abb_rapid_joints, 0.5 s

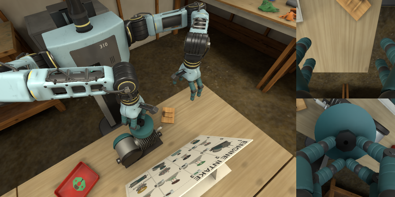R joints 122 15 -110 95 120 -78 128, 430 -5 229, 0 0 -100, 55 -83 1, 25, tips 19 -20 131, 19 21 132, -19 7 127, -19 -8 127. L joints 105 68 -92 118 100 -97 50, 411 267 215, 0 0 -100, -100 0 0, 100, tips 19 58 131, 19 -58 131, -19 -58 131, -19 58 131. Torso joints 653. Base. Camera 706 -87 723, -54 28 -79, 54 84 -7
T_ROB_R: MoveAbsJ [122.2,15.0,-110.0,94.8,120.3,-78.4,127.5], vmax, fine, tool0;
T_ROB_R: g_MoveTo 24.7;
T_ROB_R: Set_thumb [19.0,-19.9,130.9];
T_ROB_R: Set_index [18.6,21.0,131.5];
T_ROB_R: Set_middle [-18.6,6.7,126.7];
T_ROB_R: Set_ring [-18.6,-8.2,127.0];
T_ROB_L: MoveAbsJ [104.7,68.1,-92.4,118.0,100.2,-97.4,50.2], vmax, fine, tool0;
T_ROB_L: g_MoveTo 100.0;
T_ROB_L: Set_thumb [19.0,58.2,131.1];
T_ROB_L: Set_index [18.6,-58.0,131.1];
T_ROB_L: Set_middle [-18.6,-58.3,131.4];
T_ROB_L: Set_ring [-18.6,58.3,131.4];
Set_torso [653.5];
Set_base [0.0,0.0,0.0];

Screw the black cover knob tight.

T_ROB_R: MoveAbsJ [125.4,12.7,-113.2,94.2,124.5,-75.6,152.2], vmax, fine, tool0;
T_ROB_R: g_MoveTo 9.3;
T_ROB_R: Set_thumb [19.0,-11.0,128.0];
T_ROB_R: Set_index [18.6,3.8,125.5];
T_ROB_R: Set_middle [-18.6,7.1,126.6];
T_ROB_R: Set_ring [-18.6,-8.5,126.6];
T_ROB_L: MoveAbsJ [104.7,68.2,-92.4,118.0,100.1,-97.4,50.2], vmax, fine, tool0;
T_ROB_L: g_MoveTo 99.9;
T_ROB_L: Set_thumb [19.0,58.8,131.1];
T_ROB_L: Set_index [18.6,-58.8,131.0];
T_ROB_L: Set_middle [-18.6,-58.6,131.4];
T_ROB_L: Set_ring [-18.6,59.1,131.4];
Set_base [0.1,0.0,0.0];
